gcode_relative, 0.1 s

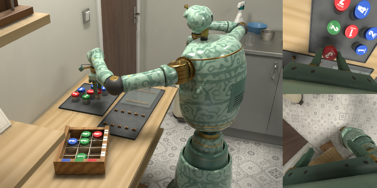R 341 -353 990, 0 0 -100, -100 8 0, 110. L 520 376 950, 1 0 -100, 37 -93 0, 43. Base. Camera -695 1463 1820, 56 -68 -48, -77 -64 1

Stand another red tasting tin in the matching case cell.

T2 G91 G1 X-10.6 Y11.4 Z11.0 A0.1 B0.4 C-4.2 S33.2
